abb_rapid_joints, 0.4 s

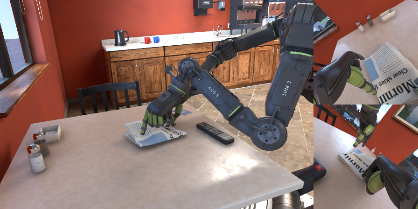R joints 69 1 -107 68 -135 2 -149, 474 227 12, 14 45 -88, 27 84 47, 0, tips 21 44 80, 17 48 124, 6 44 75, -10 40 66, -22 39 60. L joints 10 24 2 120 -3 -103 56, 444 366 62, 11 -8 -99, -57 -82 0, 72, tips 15 12 123, 15 -106 123, 6 -44 74, -10 -40 66, -21 -39 60. Torso joints 364. Camera 108 993 393, 45 -83 -33, -89 -45 -6
T_ROB_R: MoveAbsJ [69.3,0.7,-107.3,67.7,-134.7,1.5,-148.6], vmax, fine, tool0;
T_ROB_R: g_MoveTo 0.0;
T_ROB_R: Set_thumb [21.1,44.1,80.4];
T_ROB_R: Set_index [17.2,47.5,124.4];
T_ROB_R: Set_middle [6.1,43.6,74.7];
T_ROB_R: Set_ring [-9.8,39.9,66.5];
T_ROB_R: Set_little [-22.2,38.8,59.6];
T_ROB_L: MoveAbsJ [10.1,23.6,1.9,119.6,-2.5,-102.8,56.3], vmax, fine, tool0;
T_ROB_L: g_MoveTo 72.1;
T_ROB_L: Set_thumb [14.6,12.2,123.0];
T_ROB_L: Set_index [15.2,-106.1,123.5];
T_ROB_L: Set_middle [6.1,-43.6,74.4];
T_ROB_L: Set_ring [-9.7,-40.3,66.2];
T_ROB_L: Set_little [-20.9,-39.4,59.8];
Set_torso [364.4];

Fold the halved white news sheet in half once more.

T_ROB_R: MoveAbsJ [69.1,0.5,-107.6,67.2,-134.7,1.5,-148.6], vmax, fine, tool0;
T_ROB_R: Set_thumb [21.3,45.0,81.1];
T_ROB_R: Set_index [16.2,48.5,124.4];
T_ROB_R: Set_middle [6.0,43.0,74.2];
T_ROB_R: Set_ring [-9.7,39.9,66.4];
T_ROB_R: Set_little [-22.2,38.8,59.5];
T_ROB_L: MoveAbsJ [9.3,23.2,1.6,118.8,-3.1,-101.3,56.8], vmax, fine, tool0;
T_ROB_L: Set_thumb [14.5,12.9,122.6];
T_ROB_L: Set_index [15.1,-105.6,124.0];
T_ROB_L: Set_middle [6.1,-43.7,74.5];
T_ROB_L: Set_little [-20.7,-39.4,59.9];
